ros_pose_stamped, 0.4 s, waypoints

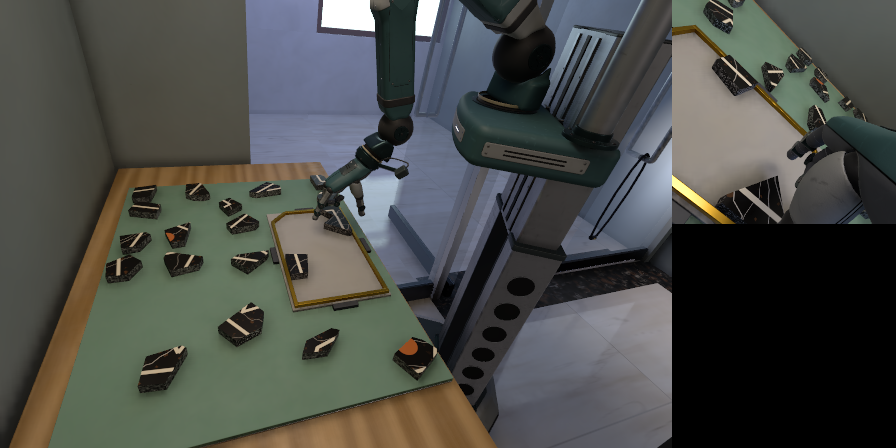R 371 161 62, -1 -5 -100, 88 47 -4, 70, tips 15 -11 123, 15 104 124, 6 44 78. Base. Camera 261 866 515, 13 -82 -56, -97 -23 11
pose: {position: {x: 0.3711, y: 0.1606, z: 0.0625}, orientation: {x: 0.513, y: 0.858, z: -0.025, w: 0.007}}
gripper: {position: 0.0698}
thumb: {thumb_x: 0.0154, thumb_y: -0.0110, thumb_z: 0.1232}
index: {index_x: 0.0153, index_y: 0.1041, index_z: 0.1238}
middle: {middle_x: 0.0063, middle_y: 0.0436, middle_z: 0.0781}
base: {forward: 0.0000, left: 0.0000, turn_left: 0.000}

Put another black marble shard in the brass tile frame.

pose: {position: {x: 0.3760, y: 0.1644, z: 0.0674}, orientation: {x: 0.513, y: 0.858, z: -0.025, w: 0.007}}
gripper: {position: 0.0715}
thumb: {thumb_x: 0.0153, thumb_y: -0.0115, thumb_z: 0.1233}
index: {index_x: 0.0150, index_y: 0.1054, index_z: 0.1234}
middle: {middle_x: 0.0063, middle_y: 0.0436, middle_z: 0.0741}
